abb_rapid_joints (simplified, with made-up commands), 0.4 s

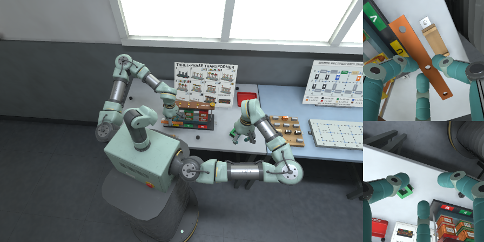R joints 125 74 -99 126 -115 130 89, 332 -359 250, 1 0 -100, -15 99 0, 42, tips 0 -29 146, 25 14 146, -25 14 146. L joints 112 20 -104 127 -102 87 -83, 344 46 155, 0 0 -100, -95 -33 0, 18, tips 0 21 147, 13 -8 145, -13 -8 145. Torso joints 317. Base. Camera -287 -358 1175, 52 28 -81, 43 -90 -3
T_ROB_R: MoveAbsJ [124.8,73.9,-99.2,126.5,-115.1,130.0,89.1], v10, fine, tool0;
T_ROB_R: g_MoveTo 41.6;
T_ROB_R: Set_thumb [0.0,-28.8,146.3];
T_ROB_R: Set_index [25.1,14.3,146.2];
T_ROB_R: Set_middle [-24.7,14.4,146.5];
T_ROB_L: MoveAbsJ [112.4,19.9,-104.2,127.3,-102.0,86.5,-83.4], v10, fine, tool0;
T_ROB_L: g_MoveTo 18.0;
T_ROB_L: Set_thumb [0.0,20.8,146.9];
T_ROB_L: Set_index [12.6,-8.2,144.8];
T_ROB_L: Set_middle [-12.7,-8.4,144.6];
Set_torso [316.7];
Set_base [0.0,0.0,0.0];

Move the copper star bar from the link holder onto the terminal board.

T_ROB_R: MoveAbsJ [124.8,73.7,-99.1,126.6,-115.0,130.0,89.3], v10, fine, tool0;
T_ROB_R: g_MoveTo 41.9;
T_ROB_R: Set_thumb [0.0,-29.6,146.4];
T_ROB_R: Set_index [25.2,14.5,146.2];
T_ROB_R: Set_middle [-25.0,14.3,146.4];
T_ROB_L: MoveAbsJ [116.6,11.3,-103.8,99.5,-93.5,93.9,-106.6], v300, fine, tool0;
T_ROB_L: g_MoveTo 1.3;
T_ROB_L: Set_thumb [0.0,9.7,142.2];
T_ROB_L: Set_index [5.6,-3.3,141.9];
T_ROB_L: Set_middle [-6.8,-3.5,141.8];
